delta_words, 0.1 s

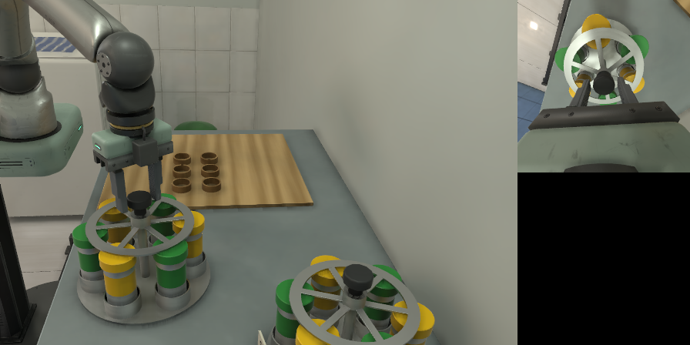R -175 398 648, 1 100 0, 74 0 68, 50. Base. Camera 1414, 2 47 88, 100 -5 0

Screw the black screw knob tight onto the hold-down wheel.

R cw 1 close 40
